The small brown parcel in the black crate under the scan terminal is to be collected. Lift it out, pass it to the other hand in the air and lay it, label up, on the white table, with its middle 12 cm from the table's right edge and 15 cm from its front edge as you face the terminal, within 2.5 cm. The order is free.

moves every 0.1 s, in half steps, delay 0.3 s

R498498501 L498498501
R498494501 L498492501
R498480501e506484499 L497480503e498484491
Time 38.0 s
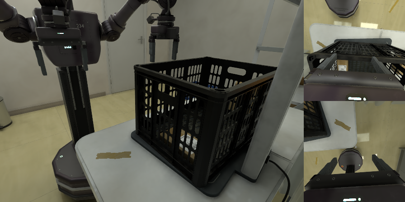C525 R431532376500600500420500440110e357452390 L513527416500600500580500560110e488452488

R498464501e506466499 L497464503e499468494
R500456502e506460499 L498456501e500462492
R497460503e507462498 L498462501e500464490
R498472501e507472498 L498474501e500474492
hold
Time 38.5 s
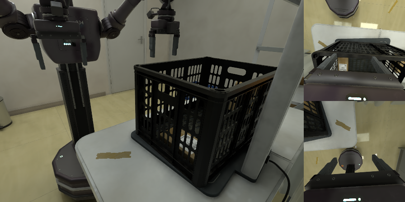C525 R431527376500600500420500440110e357447390 L513522416500600500580500560110e488448488

hold
L500498502
hold
hold
R500494500501492496500 L500494502489506502500
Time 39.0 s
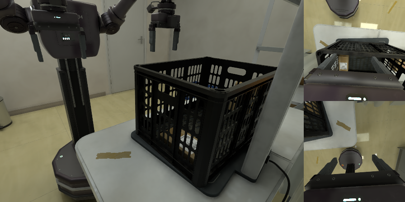C525 R431522376500600500420500440110e357441390 L513517415500600500580500560110e488442488

R503492497500480490500 L506492499479512503500
R505486497502468484500 L513486497464520506500
R507480496503456478500 L516480494451528509500
R510478492502450474500 L515478495440532508500e565574616
R511478490501446471500 L517478496435532507500e560600619
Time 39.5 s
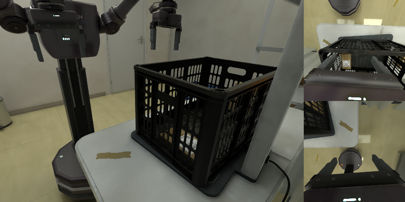C525 R431521375505600501427504432110e355442389 L514516415498599489584508554110e491443494

R508478492501446471500 L518484500431530504500
R508476492501446471500e463512493 L515488506430528502500
R506476491499446469500e466512494 L511488515429526495500
R504476493500446467500e469516493 L507490524429522489500
R503478495500448467500 L504494536430518481500
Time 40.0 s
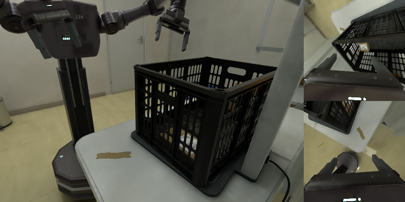C525 R435515373527596511472519406110e342445386 L520511414482576437593534513110e506463526

R503478495498448467500 L503494546432516473500
R501478496496448466500 L501494556437512462500
R501476496496450466500 L499496565443508453500
R499478498496452466500 L493496570454508444500e450546556
R498482500495456468500 L493496570466506434500e452540546
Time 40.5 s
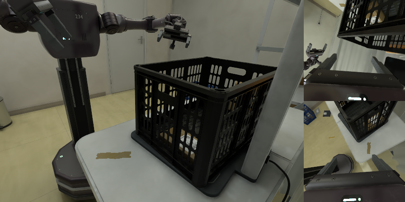C525 R437509371545584530529518406110e333449385 L522510423475527407597511477110e500489554

R496486499497468477500 L493494562480504429500
R496488499498480483500 L495496554491506428500
R498494500498490491500 L498498543503508427500
L501496531512508425500
L504496517520510427500
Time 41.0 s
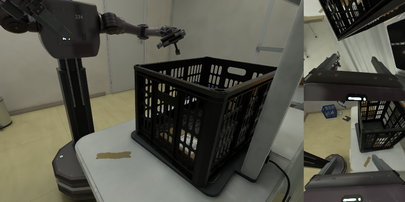C525 R437504370552572546565501424110e330453383 L521509442478509403582448477110e485501570

L507498506523510429500
L508498492527512430500
L513498480533514432500
L518498467534514434500
L521500454536516437500
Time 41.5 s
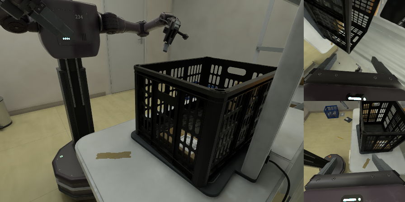C525 R437504370552571547567500426110e330453383 L523509447485538409528413459110e484496572

L523500440537518439500
L524502426539518439500e565450382
L523506413538520443500e555440367
L523506403537520449500e539434355
L520514398535518459500
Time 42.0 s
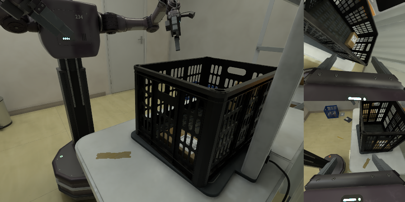C525 R437504370552571547567500426110e330453383 L529509434505570428469433433110e501487553

L518514397531516466500
L515520397526514476500
L511524396525514481500
L508526397520512486500e460472359
L504528398517510490500e442476363
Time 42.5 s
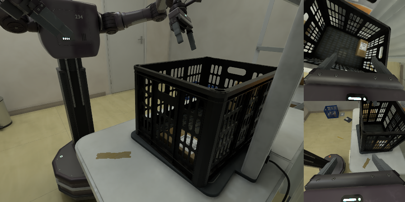C525 R437504370552571547567500426110e330453383 L536513407526584452436477427110e509472515

L504524404512510493500e432490364
L503524412510508494500e418506369
L503518437505504495500
L502508459501504496500
L504502484
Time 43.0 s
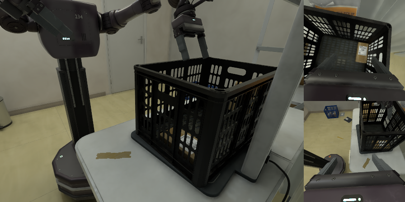C525 R437504370553571547567500426110e330453383 L538520378529589464426497433110e497465477

hold
hold
hold
hold
hold
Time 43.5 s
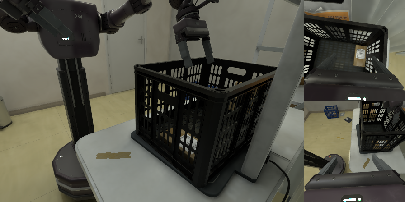C525 R437504370553571547567500426110e329453383 L538522370530589465424500435110e486467462

R499498504 L496500507
R499498506 L495500511
hold
hold
hold
L499514504
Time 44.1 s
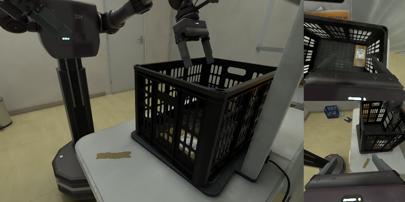C525 R437504370553571547567500426110e329453383 L538522370530589465424500435110e487467463

L499530504502500500500
L501552502
L502570500502502500500
L503586503502502500500
L503596503502502499500
